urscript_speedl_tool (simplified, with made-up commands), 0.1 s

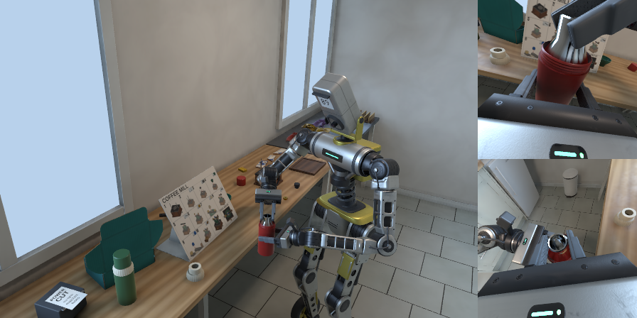R 127 792 1298, -8 58 -81, -99 0 10, 35. L 124 878 1305, -86 21 47, 48 0 88, 69. Base. Camera 1010, 0 38 93, 100 -1 0

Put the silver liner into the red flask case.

right: speedl(in_tool([0.003, 0.001, 0.007, 0.00, 0.00, 0.00]), a=5)
right: rq_move(192)
left: speedl(in_tool([0.000, 0.000, 0.000, 0.00, 0.00, 0.00]), a=5)
left: rq_move(121)
set_base([0.275, 0.006, 0.54])
